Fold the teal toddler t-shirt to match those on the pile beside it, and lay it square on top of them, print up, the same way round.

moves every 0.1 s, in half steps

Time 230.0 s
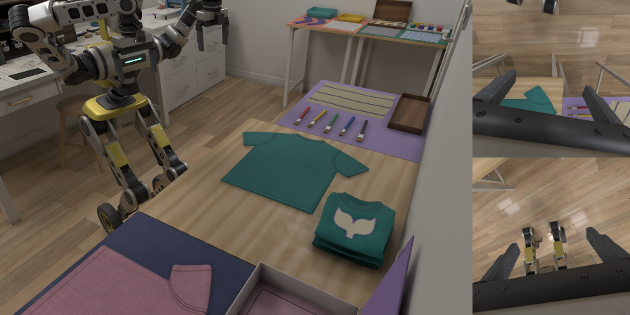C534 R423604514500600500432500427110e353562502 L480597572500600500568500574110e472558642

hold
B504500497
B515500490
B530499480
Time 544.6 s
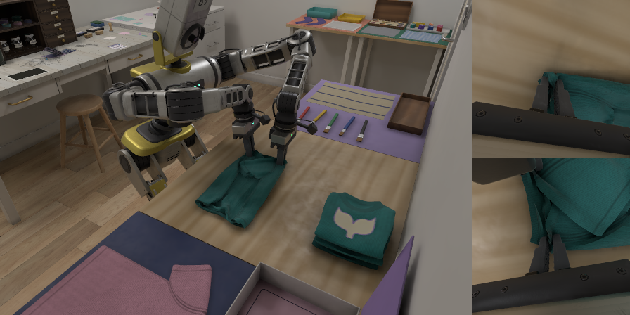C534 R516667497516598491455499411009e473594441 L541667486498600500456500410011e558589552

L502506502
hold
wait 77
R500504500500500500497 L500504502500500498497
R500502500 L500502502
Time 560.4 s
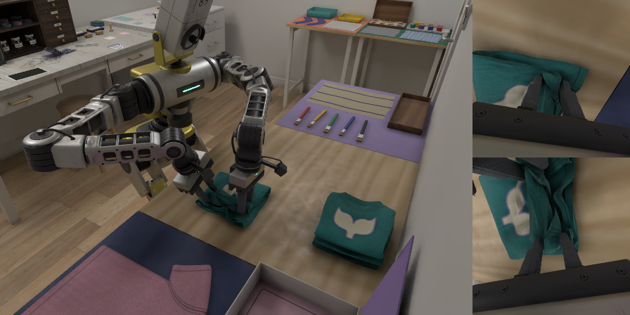C534 R486662436536591522456537418030e395612414 L510663424496600493453492412031e518603500

R498494500495500503500 L502492500
R496486499491500504500 L502488500498500502500
R496480499486500507500 L502482502498500502500
R498476500482500508500 L503478505497500503500
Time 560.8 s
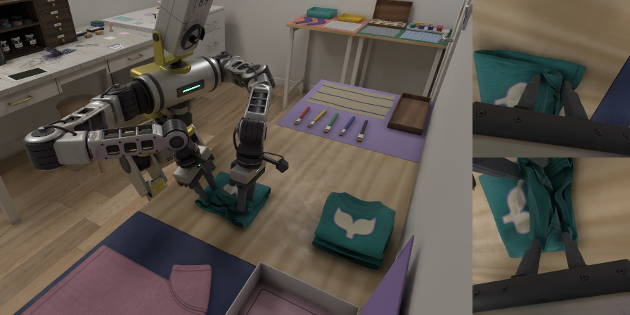C534 R485659436532594514454528415036e397610414 L511659425494599491453490412037e520602501

R501476504479500510500 L505478507495500505500
R506480511479500510500 L503480513495500505500
R513484517481500510500 L504482517497500505500
R516488520481500510500 L504486521497500505500e530476523
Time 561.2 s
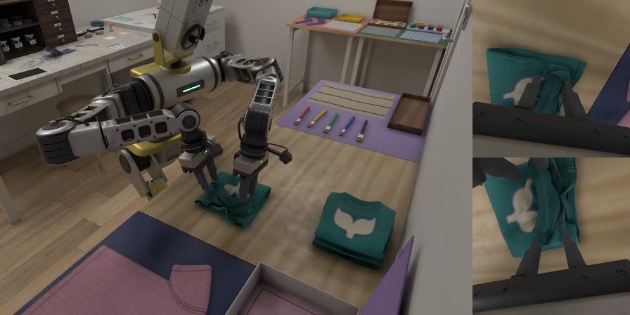C534 R487654439524597499453511413036e405606412 L512655428490599488453485413037e526598505

R520494523479500510500 L503490523497500503500
R520500523479500510500 L505494526497500503500
R518502520479500510500 L505500524497500505500
R517504518481500510500 L504502521497500505500
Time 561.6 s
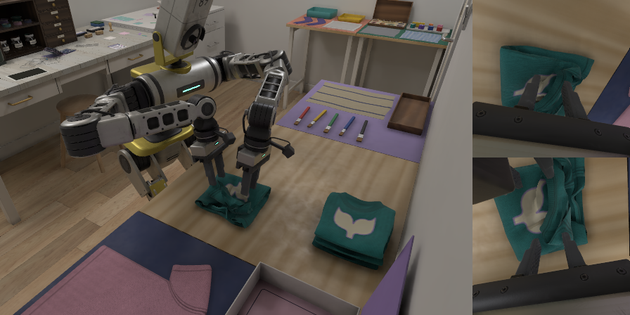C534 R491654444517597484453493412036e420600412 L513654433487598486454481413037e533594511

R513506517486500509500 L502504519497500503500
R508506512490500506500 L503504513
R505504505493500503500 L502504509500500502500
R503502503
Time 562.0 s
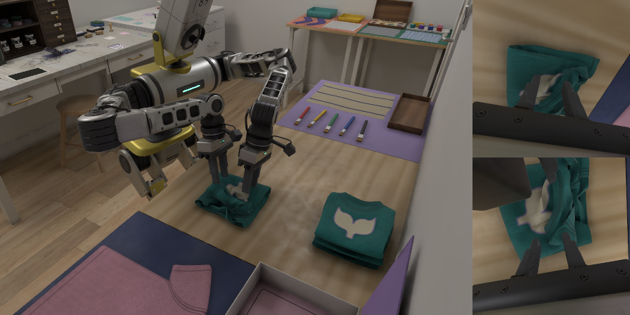C534 R493655446513596477453486413036e429598414 L513655436485598484454479413037e537593514

hold
hold
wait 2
R502500502500500500495 L502500502
R503500505 L503500505502500498500
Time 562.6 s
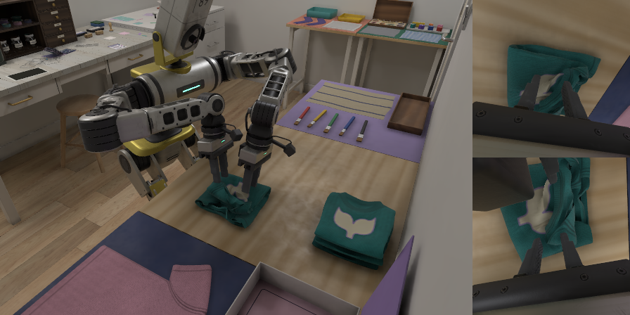C534 R493655446513596477453485413031e430598414 L513655436485598485454479413037e537593514

R507500508500500500495 L508502510504500499500
R510500510498500500500 L509504514506500499500
R512502513498498500495 L511506517509500498500
R512502513498498498500 L513506517509502498500
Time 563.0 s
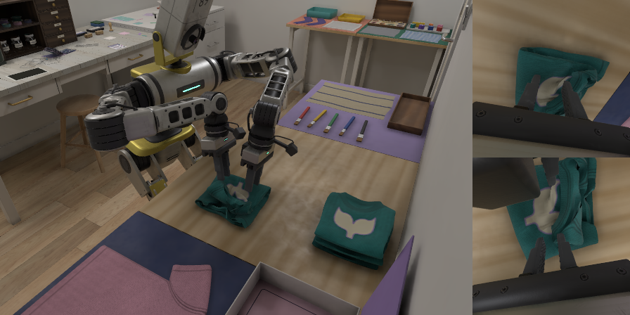C534 R495655449513596476454485413021e433598415 L515656439487599490454485413037e537593515

R512504513498500498495 L511508515509502498500
R512508511498500500500 L510512512511500498500
R509512508498500500495 L506516510511500498500
R505514505498500498500 L505520507509500498500
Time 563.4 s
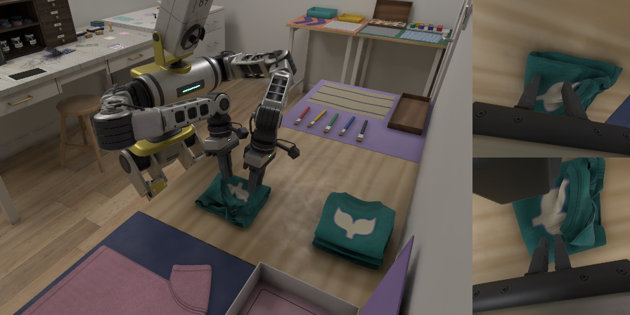C534 R498657451514596475453484413011e437598416 L517659442488599497453492412037e537594514

R505516503497498497497 L505522507509500498500
R503518503 L503522505509502498500
R504518501498500500500 L502522502509502498500
R502516500e506500501 L502520502509500498500
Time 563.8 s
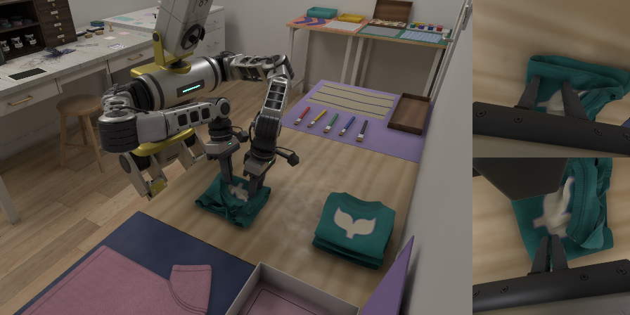C534 R499661451515595473454483413005e439600416 L518664443489599504452499412037e535597511

R502510500 L502514500
R500506498 L500508500502500500500
R500504498500500500504 L500504500
R500502500500500500504
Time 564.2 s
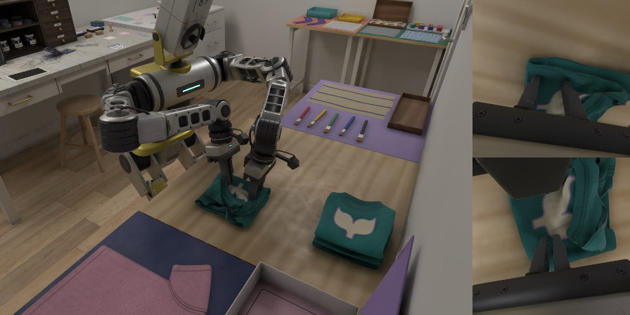C534 R499663451515595473454483413009e439600416 L518665443489599506453500412037e534599510

hold
hold
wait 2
R500498500500500500503 L500502500
R500498500500500500503 L500504500
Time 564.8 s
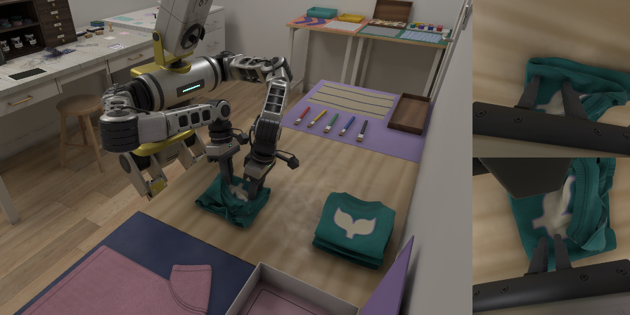C534 R499662451515595473454483413011e439600416 L518665443489599506453500412037e534599510

R500500500500500500497 L500506500
hold
L500504500
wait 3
R500500500500500500503
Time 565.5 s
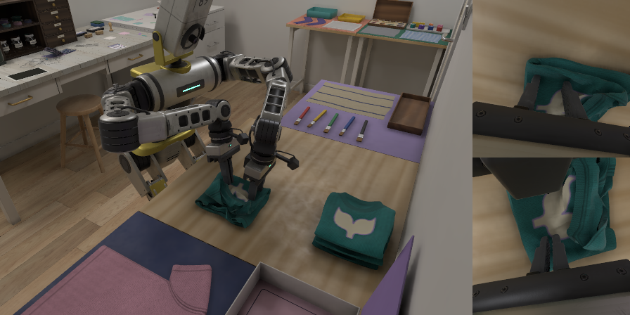C534 R499662451515595473454482413007e439600416 L518666443489599506453500412037e534599510

R500500498500500500503
R500500498500500500497
hold
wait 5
R499502496
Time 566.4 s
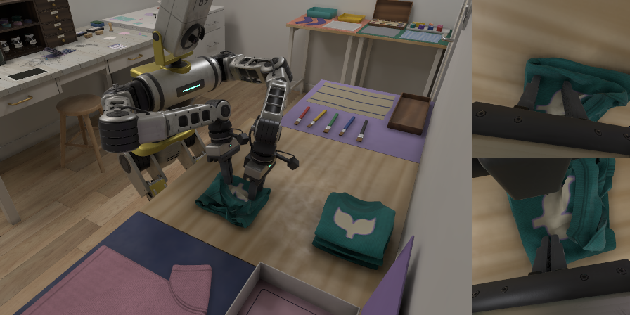C534 R499662451515595473454482413003e439600416 L518666443489599506453500412037e534599510

R496502491
R494502489
R493502484
R490504479502500500500
